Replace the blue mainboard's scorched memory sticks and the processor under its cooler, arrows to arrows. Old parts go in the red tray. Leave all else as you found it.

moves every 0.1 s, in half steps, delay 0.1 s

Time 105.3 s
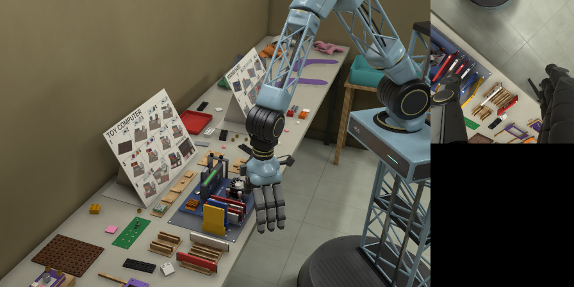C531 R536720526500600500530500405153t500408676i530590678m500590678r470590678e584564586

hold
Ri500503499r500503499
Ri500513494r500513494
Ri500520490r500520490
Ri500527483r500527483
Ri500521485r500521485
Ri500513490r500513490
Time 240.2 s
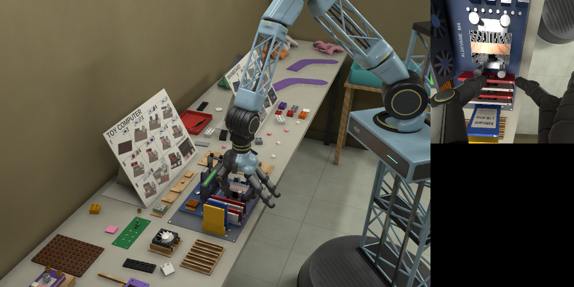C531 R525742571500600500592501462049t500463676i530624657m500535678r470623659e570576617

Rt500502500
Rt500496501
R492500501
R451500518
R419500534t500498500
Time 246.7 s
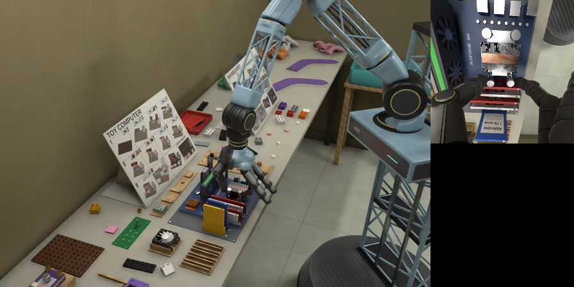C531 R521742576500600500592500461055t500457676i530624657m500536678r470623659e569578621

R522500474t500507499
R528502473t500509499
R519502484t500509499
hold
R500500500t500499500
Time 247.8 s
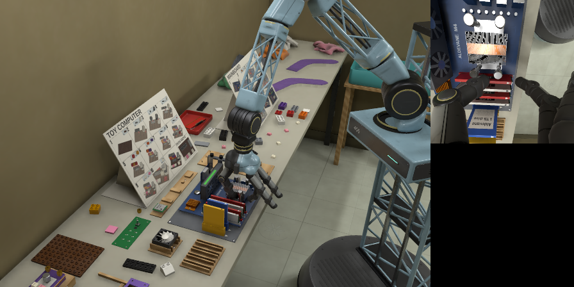C531 R525742571500600500592500462050t500463676i530624657m500536678r470623659e570576618

R500484500
R502476501
R502472511
R506472535
R510480563
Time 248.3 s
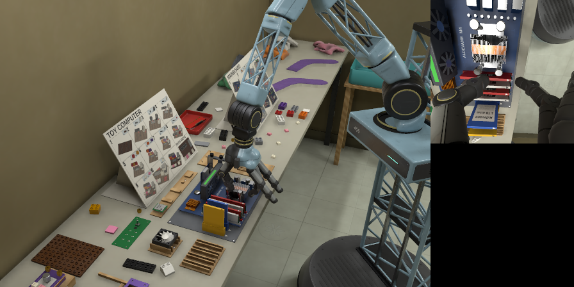C531 R526736574500600500592500462050t500463676i530624657m500536678r470623658e574572621

R514488581
R515496586
R515502586
R515508584
R512516574
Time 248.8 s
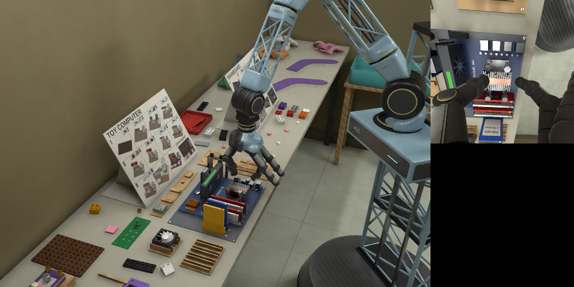C531 R530735597500600500592500462050t500463676i530624657m500536678r470623658e582569634

R509524554
R505532526
R502532507
R501520498
hold
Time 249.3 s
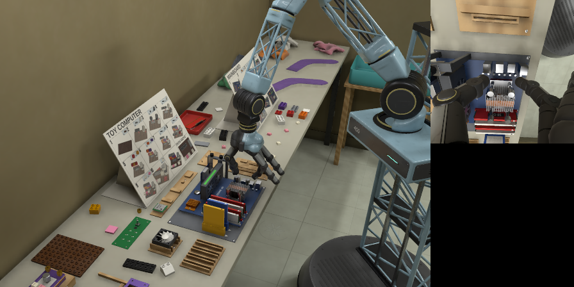C531 R531742604500600500592500462050t500463676i530624657m500536678r470623658e580572637

R500498500
hold
hold
R519500484
R534500471
R514498471
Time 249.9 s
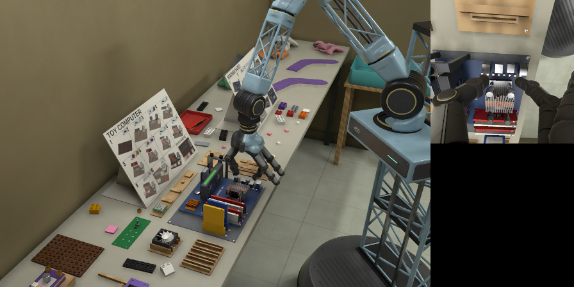C531 R534742602500600500592500462050t500463676i530624657m500536678r470623658e580571634

R485498484
R473502492
R473500490
R476500479t500495501e487512508
R478500473e488512503
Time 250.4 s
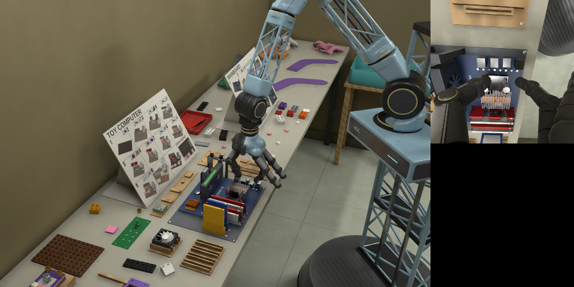C531 R531742600500600501592500460048t500465675i530624657m500536678r470623658e578573634

R478502476t500498501e489512502
R480502493t500503500e492512507
R490500513t500505500e498506513
R498500523m500496499e504500515
R496500522m500493499
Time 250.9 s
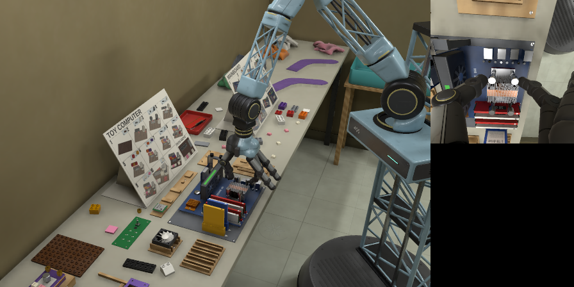C531 R527742597500600500592500461058t500460677i530624657m500541679r470623658e576575635

R489500522500500500500t500501499m500491498
R481500526m500490498
R485500524m500488498
R530500500m500488498
R577500478m500496499
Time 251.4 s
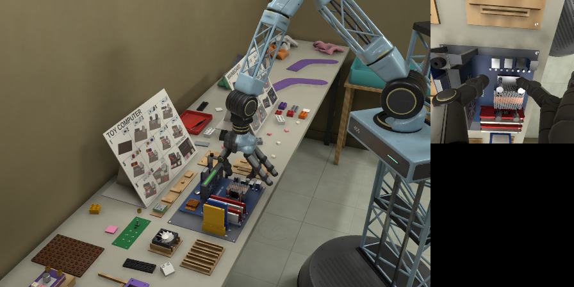C531 R525742603500600500592500461048t500462676i530624657m500533677r470623658e577575638

R554498475m500502501
R500498483m500504501
R473502492m500504501
R473500490t500498501
R476500479
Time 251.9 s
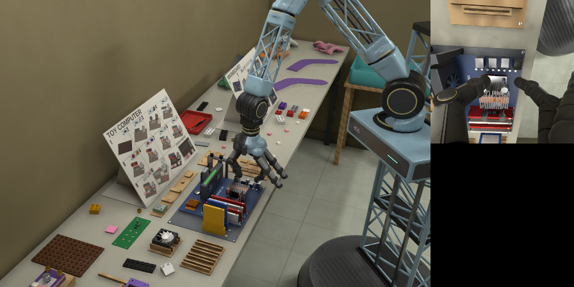C531 R532742599500600501592500460046t500465675i530624657m500535678r470623658e578573634

R478500473t500496501
R478500476
R480502493t500504500
R489502512t500506500
R496502522t500505500m500497500
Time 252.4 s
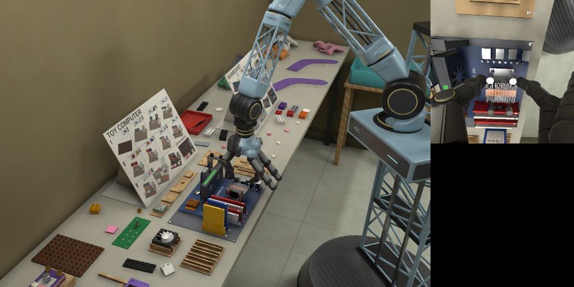C531 R528742596500600501592500461057t500458676i530624657m500538678r470623658e576574634

R495500524t500502500m500494500
R487500520t500501499m500492499
R481500526m500490499
R485500524m500488498
R532500501m500487498
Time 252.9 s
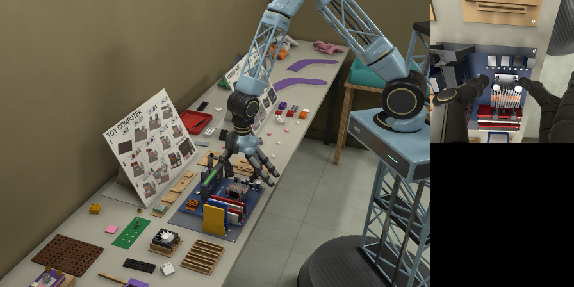C531 R525742602500600500592500462053t500463676i530624657m500539679r470623658e577576639

R577500478m500497499
R552496474m500503500
R498498483m500504501
R472502494m500503501
R473502490t500497501
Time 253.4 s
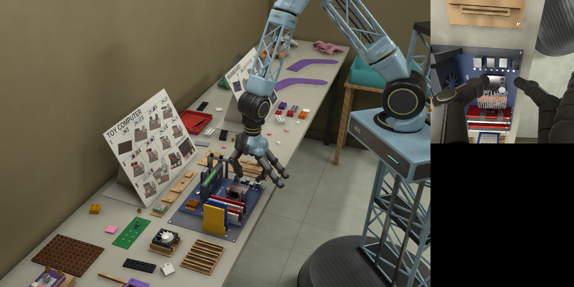C531 R533742599500600501592500461045t500467675i530624657m500534678r470623658e578572634

R477502480t500495502
R476500472t500493502
R476500475
R479504492
R489502512t500504500
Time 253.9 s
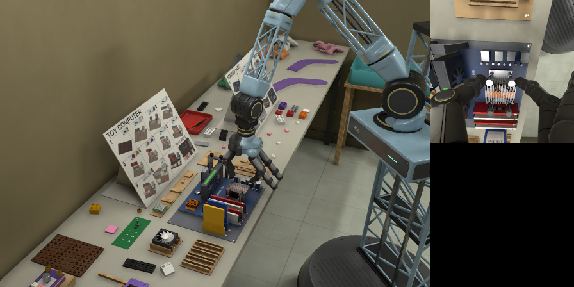C531 R528741596500600501592500460057t500457677i530624657m500536678r470623658e577574633

R496500522t500504499
R493500522m500494499
R487500520m500492499
R481500526m500490499
R486500525t500501500m500488498
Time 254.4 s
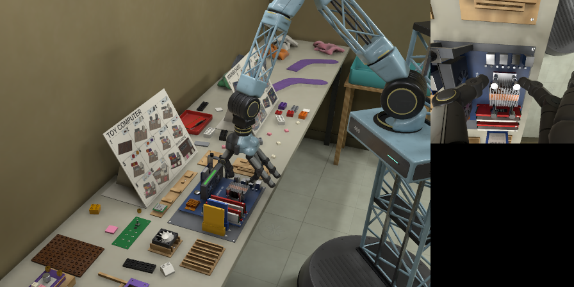C531 R526742601501600500592500462058t500462676i530624657m500543679r470623658e577575638

R532500501m500487498
R577500478m500497499
R552498474m500503501
R498498483
R472502494m500503501
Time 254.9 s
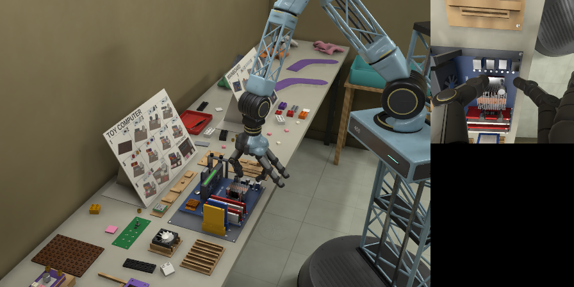C531 R535742599499600500592501461047t500463676i530624657m500533678r470623658e579572633

R473500490
R477500480t500496501m500501500
R478500473t500496501
R478502476
R482502494t500504500
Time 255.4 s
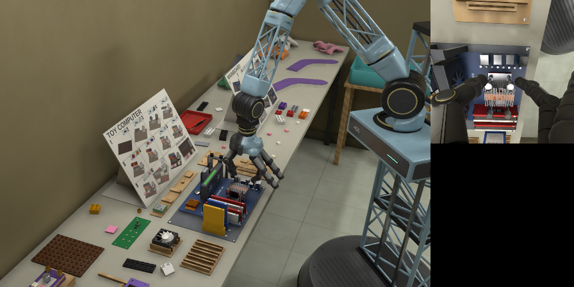C531 R529741597500600501592500460056t500457677i530624657m500536678r470623658e576574633

R490502513t500506499
R496500522t500505499
R493500522t500503499m500494499
R487500520m500492499
R481500526m500490499
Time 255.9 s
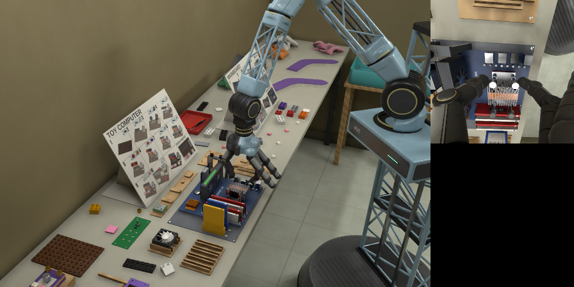C531 R527742599500600500592500461056t500462676i530624657m500542679r470623658e576575636

R485500524m500489498
R532500501m500488498
R577498478m500498499
R552496474m500503501
R499500484
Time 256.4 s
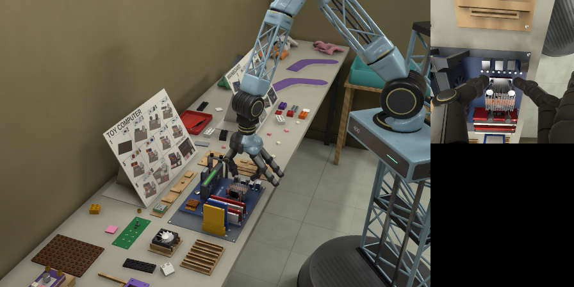C531 R533742601500600500592500461046t500463676i530624657m500532677r470623658e579572635

R473504492
R473500490t500497501
R476500479t500495501
R476500472t500494501
R477500478t500498501
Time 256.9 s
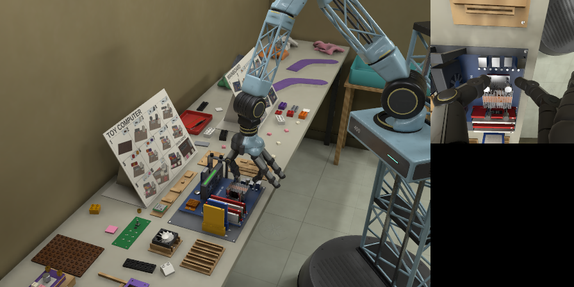C531 R530741599500600501591500459052t500459676i530624657m500535678r470623658e577573633

R482502494
R489502512t500505500
R496500522t500505500
R493500522t500503499m500494499
R487500520
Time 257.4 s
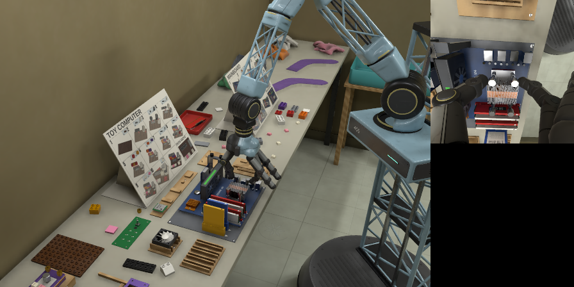C531 R528742599500600500592500461057t500461677i530624657m500541679r470623658e576575636

R482500524m500491498
R478500526m500489498
R482500517m500487498
Rm500495500
Rm500502501
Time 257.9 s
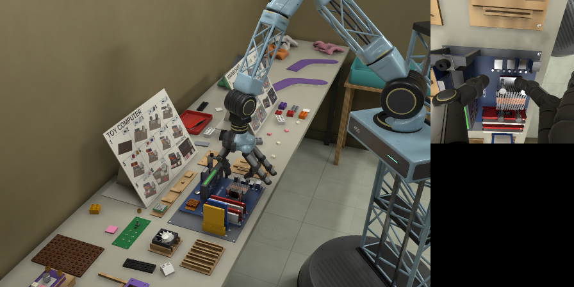C531 R524742604500600500592500462047t500462676i530624657m500533677r470623658e576576639

Rm500504501
R508500499
R549500485m500502500
R582498471
R552498474
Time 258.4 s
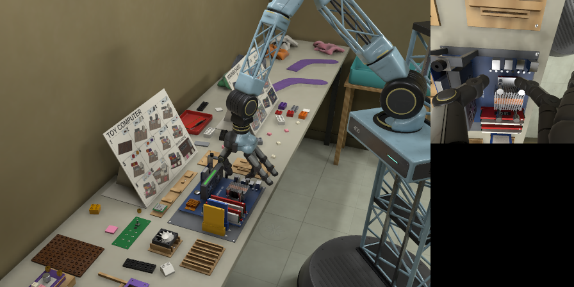C531 R531742602500600500592500461049t500462676i530624657m500535678r470623658e579572635

R499500484
R473502492
R473500490
R476500479t500496501
R478500473t500496501
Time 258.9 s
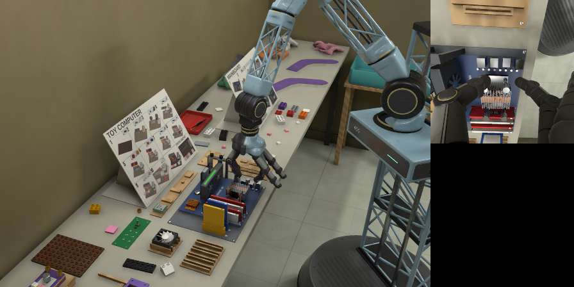C531 R531742600500600501591500460048t500464675i530624657m500535678r470624658e578573634

R477500478
R482502494
R489502514t500504500
R496500522
R494500521m500494500
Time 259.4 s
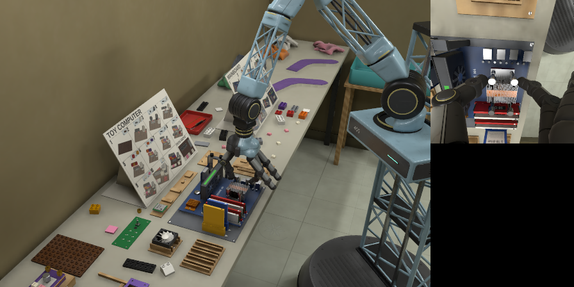C531 R527742598500600500592500461057t500461676i530624657m500541678r470624658e576574635

R488500519
R482500524m500491499
R485500524m500489499
R532500501m500488498
R577500478m500497500
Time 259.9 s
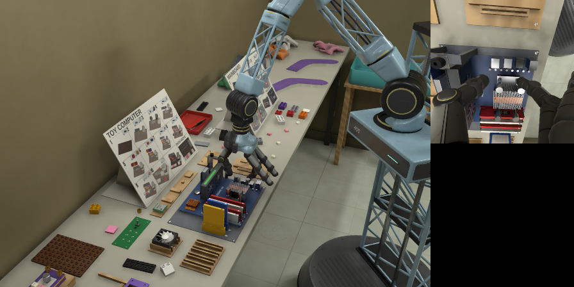C531 R526742603500600500592500461049t500462676i530624657m500534678r470624658e577574637

R552496474m500502500
R499498484m500504501
R473502492m500503500
R476502492
R481500486t500499500
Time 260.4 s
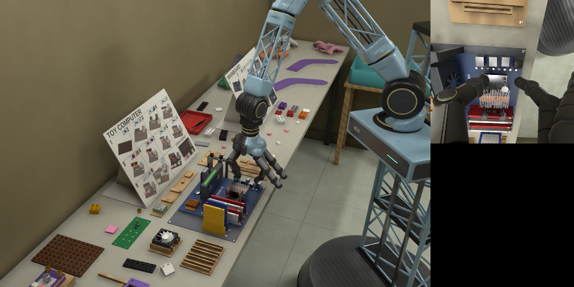C531 R532742599500600500592500461048t500463676i530624657m500535678r470624658e578572633

R482500481t500498500
R477500488t500497500
R474500495t500496500
R480500503t500496500
R495500516t500499500
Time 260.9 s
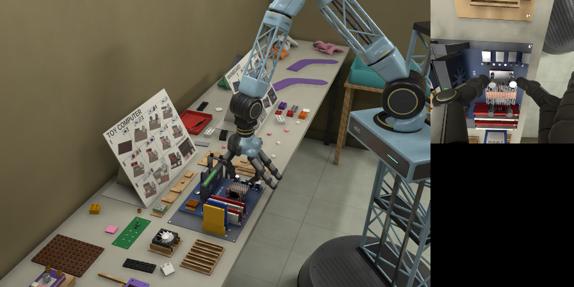C531 R527742597500600500592500461055t500462676i530624657m500540678r470624658e576574634

R494500521t500501500m500494499
R488500519m500492499
R482500521m500491499
R485500524m500489499
R530500503m500488498
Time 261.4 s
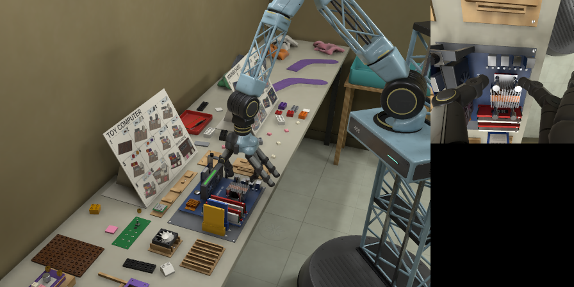C531 R526742602500600500592500462055t500462676i530624657m500540679r470624658e577575638

R577500478m500496499
R552496474m500502500
R499498484m500504501
R473502492
R478502493
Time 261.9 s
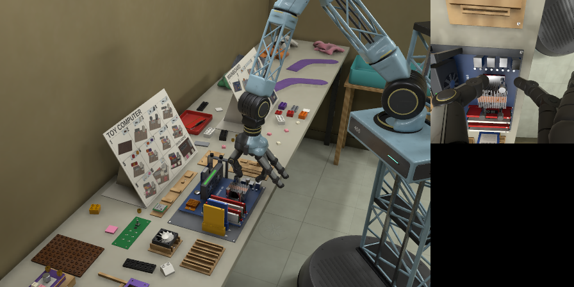C531 R534741599500600500592501461049t500462676i530624657m500534677r470624658e579571633

R481500486
R480500480t500498501
R477500488t500496501
R474502495e492514517
R487502508
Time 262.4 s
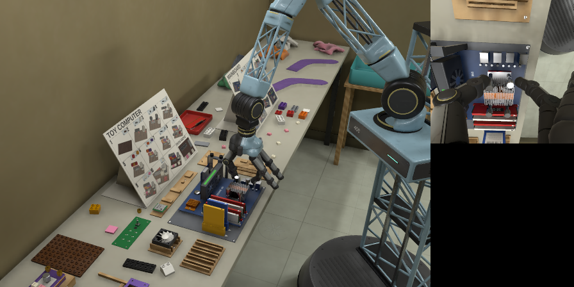C531 R528741597500600500592500461053t500461676i530624657m500537678r470624658e576574634

R496500519
R494500521t500501500m500494500
R489500522m500492499
R481500526m500490499
R486500525m500488498
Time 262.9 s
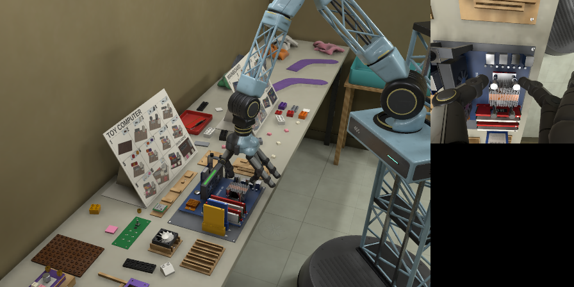C531 R527742601501600500592499461058t500461676i530624657m500542679r470624658e577576638

R532500501m500488498
R577500478m500496499
R552496474m500502501
R499498484m500504501
R475502494
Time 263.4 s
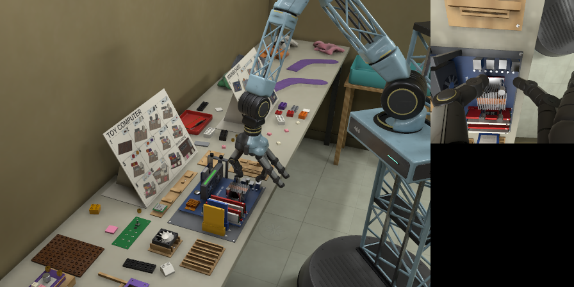C531 R535741599499600500592501461047t500462676i530624657m500532678r470624658e579571634

R476502492
R482498484
R483500480m500501500
R478500486
R475500496
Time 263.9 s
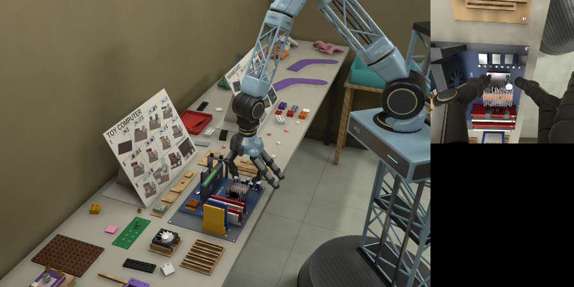C531 R529741597500600501592500460051t500461676i530624657m500535678r470624658e577574634

R489502512
R497500520
R494500521m500494499
R487500520m500492499
R482500524m500490499
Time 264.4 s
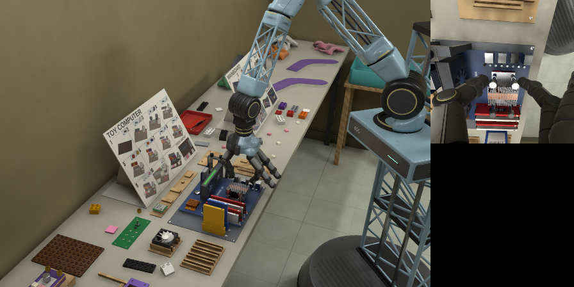C531 R527742600500600500592500462058t500461676i530624657m500542679r470624658e577575637

R484500525m500488499
R512500517m500487498
R544500508m500495499
R539498502m500502500
Rm500505501
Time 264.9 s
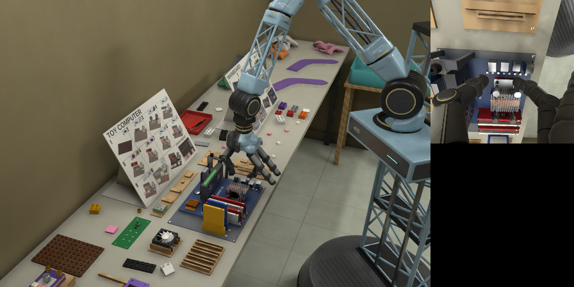C531 R529742604500600500592500461046t500461676i530624657m500531677r470624658e579574639

hold
hold
R522498484
R534500471
R515500474
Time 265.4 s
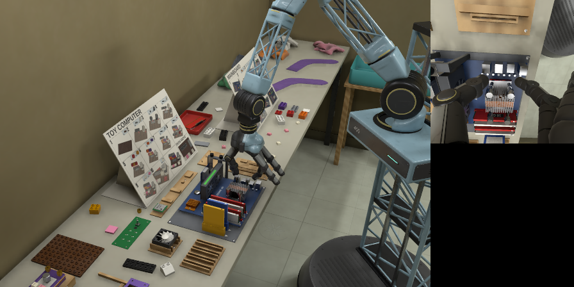C531 R534742602500600500592500461051t500461676i530624657m500535678r470624658e580571635

R485500484
R473500492
R476500492
R481500486
R484500481
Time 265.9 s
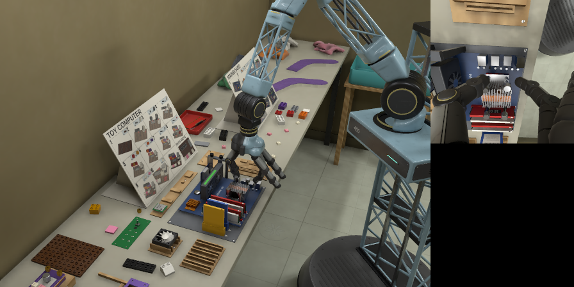C531 R531742598500600500592500461051t500461676i530624657m500535678r470624658e577573634

R484500488
R483500502t500504499
R489500514
R497500520
R494500521t500501500m500493499
